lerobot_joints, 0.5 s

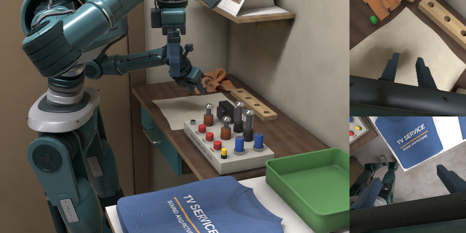R joints 104 76 -73 121 -70 113 -140, 330 -330 1209, 0 1 -100, 16 -99 -1, 110. L joints -18 17 -7 127 -23 -93 66, 334 353 883, 34 54 -77, 84 -54 0, 34. Torso joints 490. Base. Camera 457 -1409 1567, -10 91 -41, 99 11 -1
{"right_j1.pos": 103.6, "right_j2.pos": 76.5, "right_j3.pos": -73.3, "right_j4.pos": 121.1, "right_j5.pos": -70.3, "right_j6.pos": 113.0, "right_j7.pos": -140.1, "right_grip.pos": 100, "left_j1.pos": -17.6, "left_j2.pos": 16.7, "left_j3.pos": -6.6, "left_j4.pos": 127.2, "left_j5.pos": -23.4, "left_j6.pos": -92.6, "left_j7.pos": 66.3, "left_grip.pos": 31, "t1.pos": 489.8, "forward.pos": 0.0, "left.pos": 0.0, "turn_left.pos": 0.0}

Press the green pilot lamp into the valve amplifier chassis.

{"right_j1.pos": 103.6, "right_j2.pos": 76.4, "right_j3.pos": -73.2, "right_j4.pos": 121.0, "right_j5.pos": -70.3, "right_j6.pos": 113.1, "right_j7.pos": -140.1, "right_grip.pos": 100, "left_j1.pos": -25.2, "left_j2.pos": 24.0, "left_j3.pos": 11.4, "left_j4.pos": 123.4, "left_j5.pos": -9.4, "left_j6.pos": -83.2, "left_j7.pos": 65.5, "left_grip.pos": 31, "t1.pos": 489.1, "forward.pos": -0.1, "left.pos": -0.1, "turn_left.pos": 0.0}
